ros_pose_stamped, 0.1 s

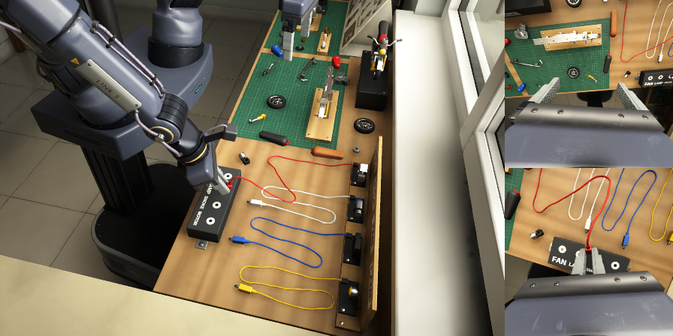R 402 -228 842, 32 25 -92, 52 -85 -5, 11. L 430 117 1008, 0 0 -100, 0 -100 0, 110. Base. Camera 686 -703 1486, -28 62 -73, 91 41 0
right_pose: {position: {x: 0.4024, y: -0.2283, z: 0.8423}, orientation: {x: -0.943, y: -0.262, z: -0.189, w: 0.079}}
right_gripper: {position: 0.0106}
left_pose: {position: {x: 0.4297, y: 0.1171, z: 1.0076}, orientation: {x: -1.000, y: 0.000, z: 0.001, w: 0.000}}
left_gripper: {position: 0.1100}
base: {forward: 0.0000, left: 0.0000, turn_left: 0.000}

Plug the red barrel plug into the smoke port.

right_pose: {position: {x: 0.3929, y: -0.2456, z: 0.8398}, orientation: {x: -0.924, y: -0.268, z: -0.254, w: 0.095}}
right_gripper: {position: 0.0000}
base: {forward: 0.0001, left: 0.0000, turn_left: 0.000}
